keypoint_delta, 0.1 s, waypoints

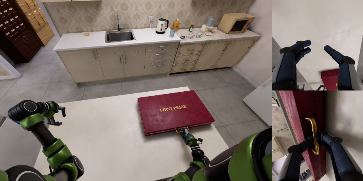R 376 871 319, -13 57 81, 10 82 -56, 0, tips 0 -10 145, 12 0 146, -12 0 145. L -483 639 314, 0 100 0, 20 0 98, 35, tips 0 27 145, 12 -26 147, -12 -26 147. Base. Head -6 49. Camera 929, 0 75 66, 100 0 0

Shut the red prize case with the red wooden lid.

R500502496499500500499500500t500500499i500502500m500502500 L500500500501499495502499504t500500500i500500500m500499500 B500500500
